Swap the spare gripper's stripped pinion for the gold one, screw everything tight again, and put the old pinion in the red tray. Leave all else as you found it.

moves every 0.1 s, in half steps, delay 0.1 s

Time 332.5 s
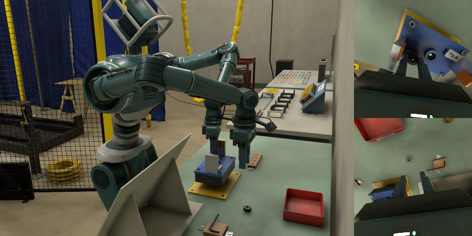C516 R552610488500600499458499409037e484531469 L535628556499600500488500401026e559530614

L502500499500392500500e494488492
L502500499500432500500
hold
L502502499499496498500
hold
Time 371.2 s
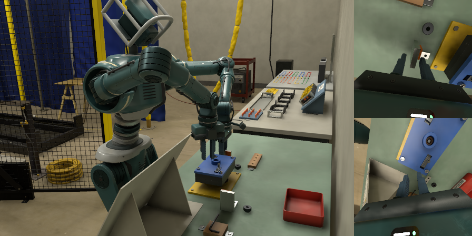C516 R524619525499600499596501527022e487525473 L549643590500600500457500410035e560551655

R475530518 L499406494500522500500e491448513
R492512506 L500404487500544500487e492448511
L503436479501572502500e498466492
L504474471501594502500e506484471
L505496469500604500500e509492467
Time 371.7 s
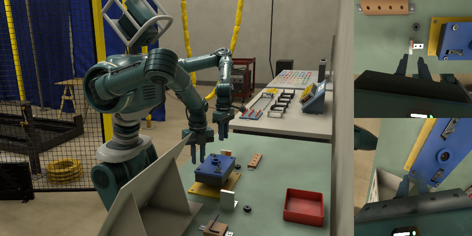C516 R518625530499600500596501527022e491527476 L550622587500600500431500428022e558539657

L505500469500606500500
L504500470500608500500
L504500470500608500500e508498470
L505498469500606500500e507496468
L505498467499606498500e506496471
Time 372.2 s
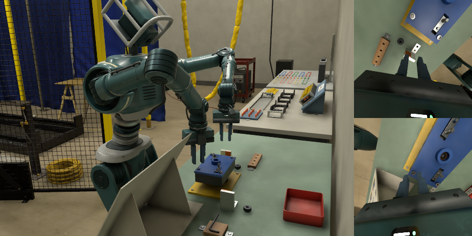C516 R518625530498600500596502527022e490527476 L551622579499600500402499519022e560539648

R500500500 L503500468499608498500e505500469
L504500470500608500500e505502473
L505498469500606500500e504504471
L505498469500606500500e504504470
L505498469500606500500e503504474
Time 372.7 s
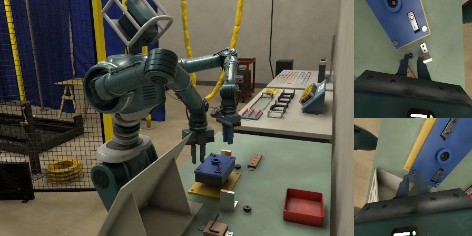C516 R518625530498600500596502527022e490527476 L552621570500600500464500593022e562539640

L505498469500608500500e503504472
L504500470498608501500e502504475
L504500470498606501500e502508475
L505498469500606500500e502506475
L504502470499604498500e501506473
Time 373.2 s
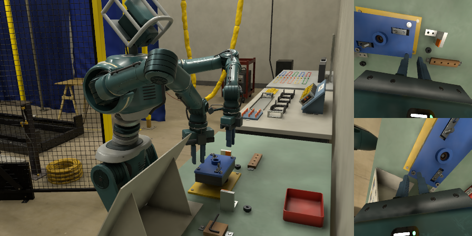C516 R518625530498600500596502527022e490527476 L553621562499600500559501580022e562540632

L502518477499582498500e501514479
L502532486500554500500e501522479
L501524493500526500500
L501508497498508501500
hold
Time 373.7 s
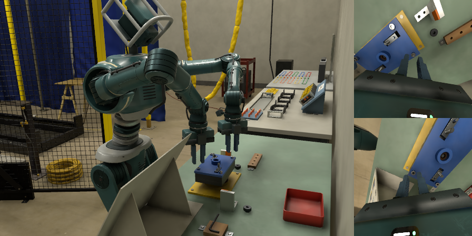C516 R518625530498600500596502527022e490527476 L554625556500600500596500529022e563544626

L500500500500500500500
hold
R500502500 L500502500
R500514500 L503514501
R503528501 L503528501
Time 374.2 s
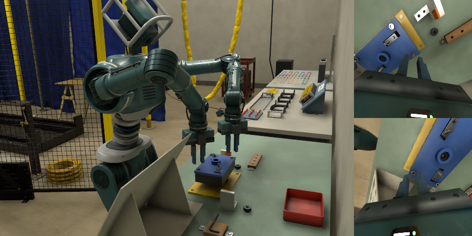C516 R518625530498600500596502527022e490527476 L554626556500600500596500528022e563544626

R503530501 L503532501
R500524500499500498478 L500526500500500500478
R500514500 L498514501
R500504500500500500500
hold
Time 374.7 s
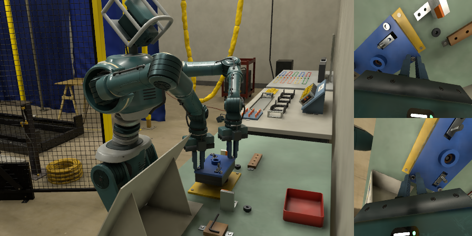C516 R518632530499600500596501527013e493531477 L554632556500600500596500528012e563548625

R500500500500492500500 L500500500500492500500
R500500500500450500500 L500500500500450500500
R500500500500406500500e500498500 L500500500500406500500e499496498
R500500500500388500500 L500502500500386500500
R500502500502384499500 L500502500500384500500
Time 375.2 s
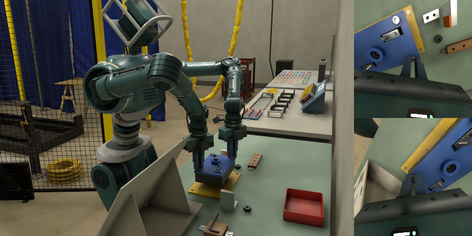C516 R518631530499600500580501560011e493531477 L554632556500600500580500560011e563547625

R500502500502382499500e500500500 L500502500500382500500e499498498
R500502500500382500500 L500502500500382500500
R500502500500382500500 L500502500500382500500
R500502500502382499500e500500500 L500502500500382500500e496500497
R500502500502382499500 L499502498500382500500
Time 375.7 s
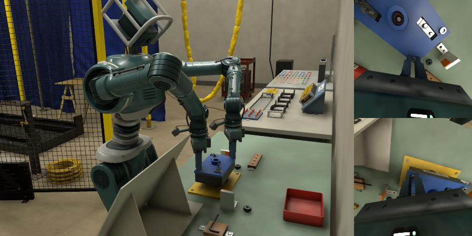C516 R518631530499600499483500599011e493531477 L554632557500600500482500598010e563548626

R500502500500382500500 L499502498500382500500
R500502500500382500500 L499502498498382501500e500502500
R500502500500382500500 L501502497498384501500
R500502500502382499500 L501502497500384500500e500502500
R500502500502382499500e498498501 L501502497500382500500
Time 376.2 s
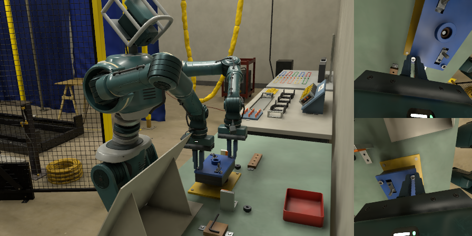C516 R518631530499600499404499528011e493531477 L554632557500600500404500528010e563547626

R500502500500382500500 L501502497500382500500
R500502500500384500500 L501502497498382501500e500500500
R500502500500384500500 L501502497499382498500
R500502500500382500500 L503502496499382498500e500500500
R500502500500382500500 L504502498500382500500
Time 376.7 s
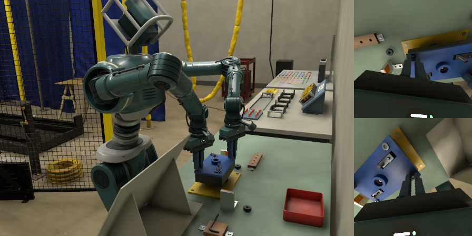C516 R518631530499600499431499427011e493531477 L554632557500600500432500427010e563548625

R500502500500382500500e500500500 L504502498498382501500e500498500
R500502500500382500500 L504502498499382498500
R500502500500382500500 L504502498499382498500
R500502500500382500500e500498500 L502502499499382498500e501500502
R500502500500390500500 L502502499499390498500
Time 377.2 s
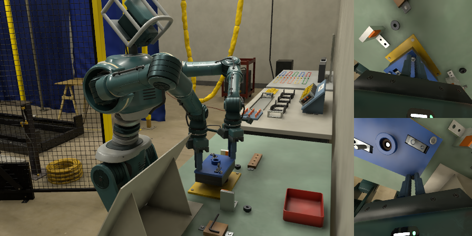C516 R518631530499600499535500406011e493531476 L554632556500600500536500407010e563548625

R500502500500432500500 L502502499500432500500
R500502500500476500500 L503502501500476500500
hold
hold
R500502500500500500510 L503502501500500500510
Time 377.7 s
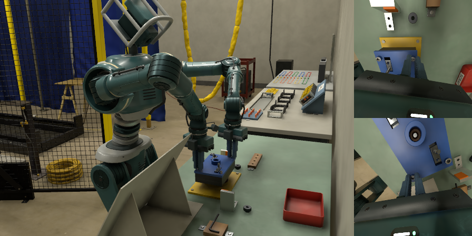C516 R518631530499600499578500437011e493531477 L554632556500600500578500437010e563548626

R500502500500500500505 L503502501500500500505
hold
R502500499
R500498500500510500500 L499500498500508500500
R500500500500550500500 L499500498500550500500
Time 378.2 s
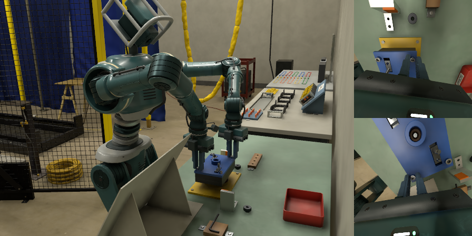C516 R518632530499600499578500437016e493531477 L555632556500600500578500437015e563548626

R500500500500594500500e501498502 L500500500500594500500e499496498
R500500500500614500500 L500500500500614500500
R500500500500618500500e501496502 L500500500500618500500e500496500
R500500500501618502500 L500500500500618500500
R502500499500618500500 L500500500500618500500
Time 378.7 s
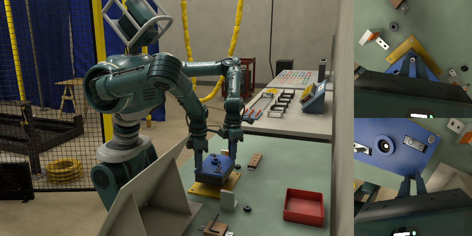C516 R518631530499600500508500400016e493531477 L554632556500600500509500400015e563548625

R500500500500618500500e501498502 L500500500500616500500e497498499
R500500500500616500500 L500500500500616500500
R500500500500616500500 L500500500500618500500e500498500
R500502500500618500500 L500500500500618500500
R500500500500618500500e501498502 L500500500500618500500e499498498
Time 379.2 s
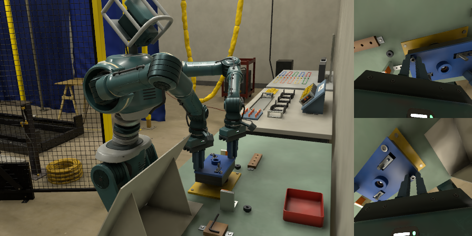C516 R518631530499600500415499448016e493531477 L554632556500600500415500447015e563548626

R500500500500618500500 L500502500500618500500
R500500500500618500500 L500500500500618500500e500500500
R500500500501618502500e501502502 L500500500500618500500
R500500500500618500500 L500500500500618500500
R500500500498618501500e502498504 L500500500500618500500e499496498
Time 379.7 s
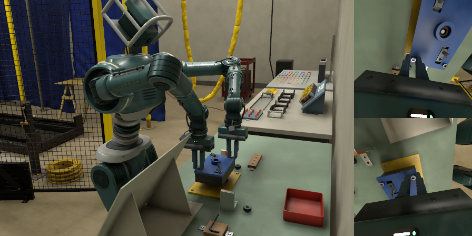C516 R518631530499600500415499553016e493531477 L554632556500600500415500553015e563548626

R498502501500618500500 L501500502499616498500
R500500500500618500500 L500500500499616498500
R500500500500618500500e501498502 L500500500500618500500e499498498
R500500500500618500500 L500500500500618500500
R500500500500616500500 L500500500500618500500
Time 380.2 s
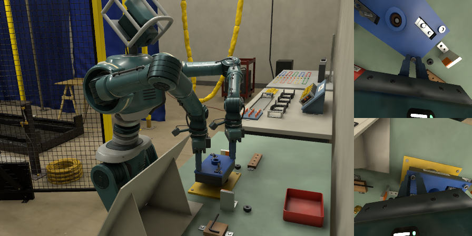C516 R518632530499600500511500599016e493531477 L554632556500600500509500600015e563547626

R500500500501616502500e502496504 L500500500500618500500e496498497
R500500500499618503500 L500500500500618500500
R500500500498610501485 L500500500500610500485
R500500500500568500500 L500500500500568500500
R500500500500524500500 L500500500500524500500
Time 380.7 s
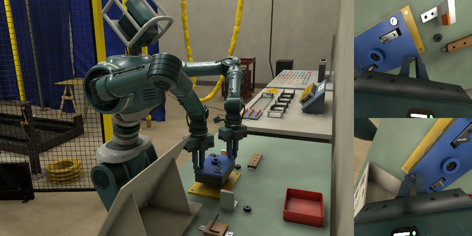C516 R518632530499600500593501537013e493531477 L554632556500600500593500538013e563548625

R500500500500504500500
R500500500500492500500 L502500499500492500500e500494500
R500500500500450500500 L502500499500450500500e500494500
R500500500500406500500 L502500499500406500500
R500500500500386500500 L500500500500386500500e500500500
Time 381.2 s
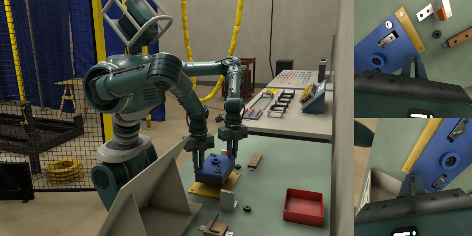C516 R518632530499600500591501542011e493531477 L554632556500600500591500542011e563547625

R500500500502384499500 L500500500500382500500
R500500500502382499500 L500500500500382500500e499496498
R500500500502382499500e499498503 L500500500500382500500
R500500500502382499500 L500500500500382500500
R500500500500382500500 L500500500500384500500
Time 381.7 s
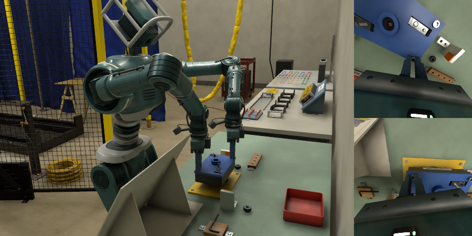C516 R518631530499600500505500600011e493531477 L554632556500600500504500600011e563547625

R500500500502382499500e500500500 L500500500500384500500
R500500500502384499500 L500500500500382500500
R500500500500382500500 L499500498500382500500e499500494
R500500500500382500500 L501500497500382500500
R500500500502382499500 L501500497500382500500
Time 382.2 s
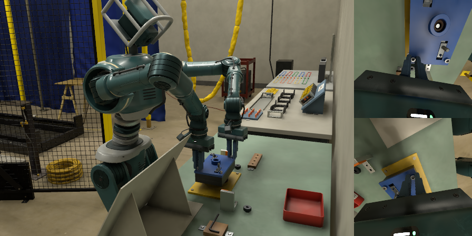C516 R518631530499600500419499559011e493531477 L554632557500600500418500558011e563547626

R500500500502382499500e500498500 L501500497500382500500e496498497
R500500500502382499500 L501500497500382500500
R500500500500382500500 L501500497498382501500
R502500499500382500500e500498500 L501500497498382501500e500500500
R502500499502384499500 L502500499500382500500
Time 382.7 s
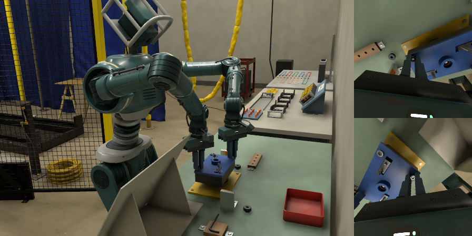C516 R518631530499600500412499453011e493531477 L554632557500600500412500453011e563548626

R502500499502384499500 L502500499499382498500
R502500499502382499500e500498500 L502500499499382498500e497500499
R502500499502382499500 L502500499500382500500
R502500499501382497500 L502500499500382500500e500500500
R502500499501382497500 L502500499500382500500
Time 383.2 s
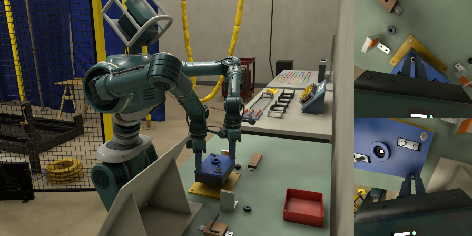C516 R518631530498600500513500401011e493531477 L554632556500600500514500401011e563548625

R500500500500390500500 L502500499500392500500e500500500
R500500500500432500500 L502500499500432500500
R500500500500476500500
L502500499499496498500
hold
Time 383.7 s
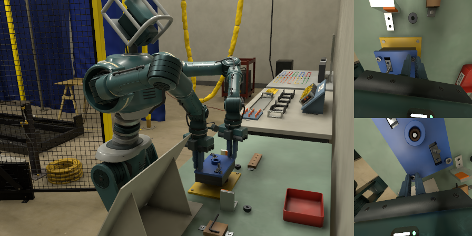C516 R518631530499600500577501436011e493531476 L554632556500600500578500437011e563548626

hold
R500500500500500500510 L502500499500500500510
R500500500500500500504 L502500499500500500504
hold
hold
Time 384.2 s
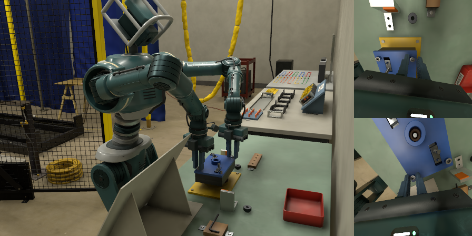C516 R518631530499600500577501437015e493531476 L555632556500600500578500438016e563548626

R500500500500508500500 L500502500500510500500
R502500499500550500500 L500502500500550500500
R502500499500594500500e500496504 L500500500500592500500e499496498
R500500500498612501500 L500498500500614500500
R498500501498616501500 L500498500500618500500e500498500
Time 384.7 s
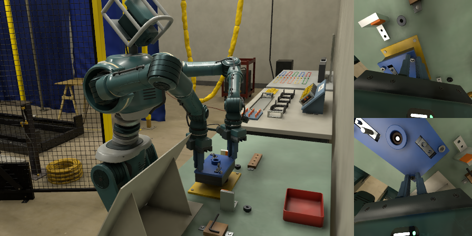C516 R518631530499600500540500408015e493531476 L554632556500600500541500409015e563548626

R500500500500618500500 L500500500500618500500
R500502500500618500500 L500502500500618500500e500498500
R500502500500618500500 L500502500500618500500
R500500500500618500500e501498502 L500500500500618500500e499496498
R500498500500618500500 L499500503500616500500
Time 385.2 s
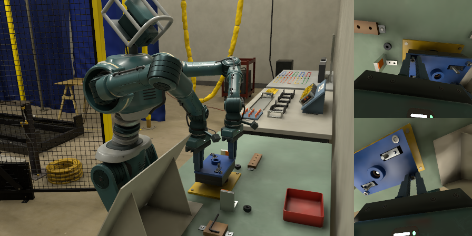C516 R518632530499600500436499423015e493532476 L554632556500600500436500423015e563548626

R500500500500618500500 L500500500500616500500
R500500500500618500500e501498502 L500500500500618500500e496498497
R500500500500618500500 L500500500500618500500
R500500500500618500500 L500500500500618500500
R498500501500618500500e501498502 L500500500500618500500e499498498
